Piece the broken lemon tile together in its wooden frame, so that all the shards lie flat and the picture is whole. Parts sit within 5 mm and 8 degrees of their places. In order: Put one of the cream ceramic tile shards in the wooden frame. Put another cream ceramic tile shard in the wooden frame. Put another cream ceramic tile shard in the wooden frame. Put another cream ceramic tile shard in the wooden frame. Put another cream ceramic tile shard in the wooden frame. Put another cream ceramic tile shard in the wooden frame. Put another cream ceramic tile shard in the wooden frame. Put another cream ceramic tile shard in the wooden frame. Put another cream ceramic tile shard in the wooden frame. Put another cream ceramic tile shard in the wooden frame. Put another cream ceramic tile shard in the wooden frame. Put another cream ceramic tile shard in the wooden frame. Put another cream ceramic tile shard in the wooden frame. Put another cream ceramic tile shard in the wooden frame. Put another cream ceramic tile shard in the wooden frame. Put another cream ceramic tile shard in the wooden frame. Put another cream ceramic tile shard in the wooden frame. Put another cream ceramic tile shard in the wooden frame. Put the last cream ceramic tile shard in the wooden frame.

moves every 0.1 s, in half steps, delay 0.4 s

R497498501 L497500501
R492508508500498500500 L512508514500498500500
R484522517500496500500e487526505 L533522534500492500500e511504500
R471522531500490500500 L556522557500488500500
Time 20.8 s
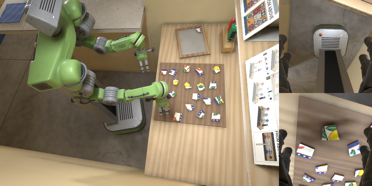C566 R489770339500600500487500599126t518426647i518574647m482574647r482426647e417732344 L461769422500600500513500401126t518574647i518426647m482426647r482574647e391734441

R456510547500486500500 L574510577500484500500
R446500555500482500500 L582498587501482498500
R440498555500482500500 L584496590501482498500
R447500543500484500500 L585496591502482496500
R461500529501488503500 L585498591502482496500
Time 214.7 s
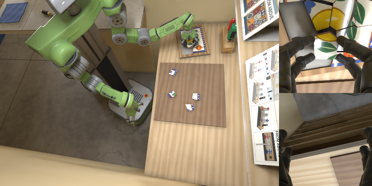C566 R445773328500600500538500592126t518426647i518574647m482574647r482426647e384736369 L547784462515599499599485494036t518526646i518474646m482473646r482528647e464743457

L499500506
hold
hold
hold
Lt500495499i500506499m500507499r500493499
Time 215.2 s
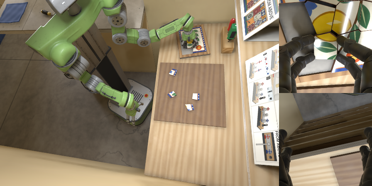C566 R445773328500600500538500592126t518426647i518574647m482574647r482426647e384736369 L548788463515599499599485496036t518526646i518474646m482473646r482528647e464745457

L497500501t500501500i500501500m500501500r500499500
Li500499500m500499500r500501500
L497498501t500502500i500499500m500499500r500502500
L497496501t500502500i500498500m500498500r500502500
L500494500t500503500i500497500m500497500r500503500
L506494501500504500500t500506500i500493500m500494500r500505500
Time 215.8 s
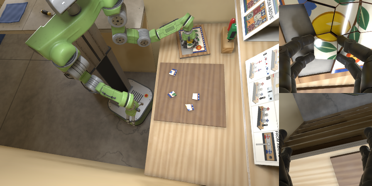C566 R445773328500600500538500592126t518426647i518574647m482574647r482426647e384736369 L548788463515599499599485496038t518527647i518473647m482472647r482529647e464745457

L511496500500508500500t500506500
L509498499500506500500
L504498500
hold
hold
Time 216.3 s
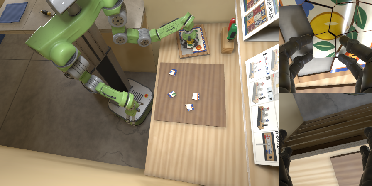C566 R445773328500600500538500592126t518426647i518574647m482574647r482426647e384736369 L549787464515599499599485494048t518532647i518468647m482468647r482533647e465744457

hold
L498486499t500502500i500498500m500498500r500502500
L496474494500502500500
L486474472502508501500
L472482443504516502500
L459490413503524503500
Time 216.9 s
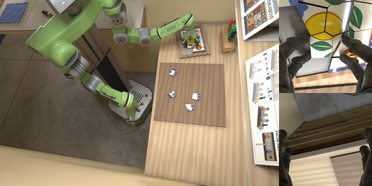C566 R445773328500600500538500592126t518426647i518574647m482574647r482426647e384736369 L550787464515599499599485492054t518535647i518465647m482465647r482535647e466744457

L450494394502530505500
L446498386504532506500
L447498384504534506500
Re500502500 L446500386502534505500e479490474
L446500386502532505500
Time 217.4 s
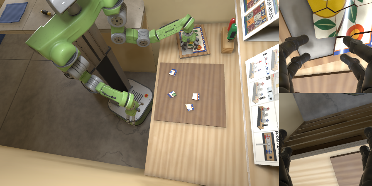C566 R445773328500600500538500592126t518426647i518574647m482574647r482426647e384736369 L545782452514599499597486481058t518537646i518463647m482463647r482537647e463743454

L446500386502532505500
L446500386502532505500
L446498386499534506500
L446498386499534506500
L448500387499532506500
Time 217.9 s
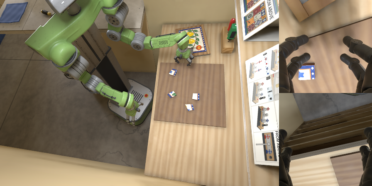C566 R445773328500600500538500592126t518426647i518574647m482574647r482426647e384736369 L531782421509600500587492452058t518537646i518463647m482463647r482537647e456741446

L448500387500532504500
L449498389500532504500
L453498400498530506500
L463496419498522506500
L472498443498516504500
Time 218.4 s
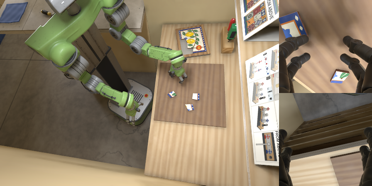C566 R445773328500600500538500592126t518426647i518574647m482574647r482426647e384736369 L517782389504600500569498427058t518537646i518463647m482463647r482537647e457739436

L486498472497510501500
L494498493
L499498502
hold
hold
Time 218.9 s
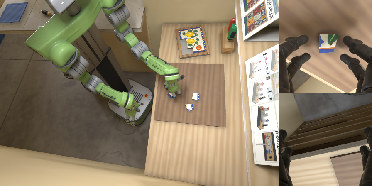C566 R445773328500600500538500592126t518426647i518574647m482574647r482426647e384736369 L506782365500600501549501413058t518537646i518463647m482463647r482537647e459736423

hold
L500498500
L502498501
hold
hold
